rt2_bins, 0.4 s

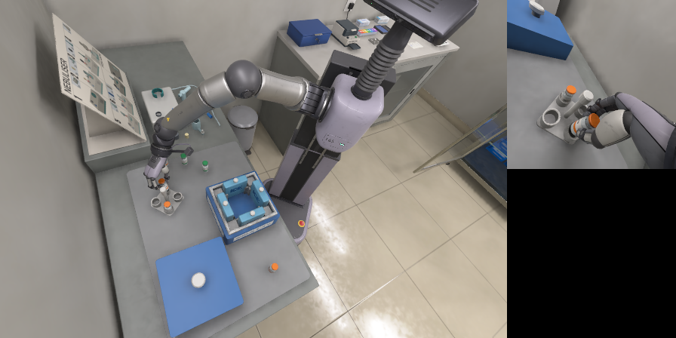R 438 -519 75, 5 17 -98, 96 -28 0, 16, tips 13 24 104, 20 53 105, 6 53 105, -9 36 46. Base. Camera 738 -199 806, -55 -5 -83, -31 94 15

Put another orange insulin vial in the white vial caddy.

0 129 128 121 112 128 127 252 128 129 128 128 128 128 128 128 128 128 128 128 128 128 128
